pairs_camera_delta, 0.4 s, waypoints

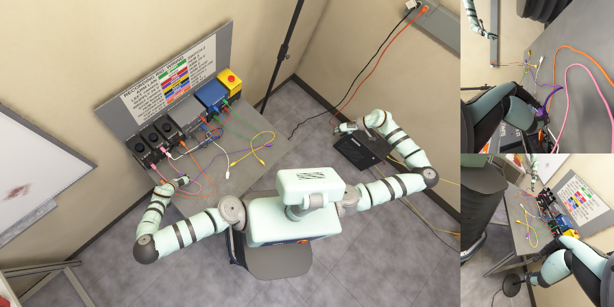R 543 -95 1208, -6 35 94, -99 -17 0, 13, tips 12 21 105, 13 57 105, 5 36 62. L -244 119 1221, -25 -22 94, -93 32 -17, 5, tips 14 -26 104, 13 -50 105, 6 -38 53. Base. Camera 1304, 6 -34 -94

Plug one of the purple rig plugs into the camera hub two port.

R: position x=+0 y=-1 z=+0 grip=+1 thumb thumb_x=+0 thumb_y=+0 thumb_z=+0 index index_x=+0 index_y=+1 index_z=+0 middle middle_x=+0 middle_y=+0 middle_z=+0 | L: position x=-75 y=-15 z=+39 rotation rx=+1.8 ry=-7.6 rz=-19.4 grip=-5 thumb thumb_x=+1 thumb_y=-16 thumb_z=-6 index index_x=+3 index_y=+16 index_z=-6 middle middle_x=+0 middle_y=+0 middle_z=+0 | base forward=+0 left=+0 turn_left=+0.0
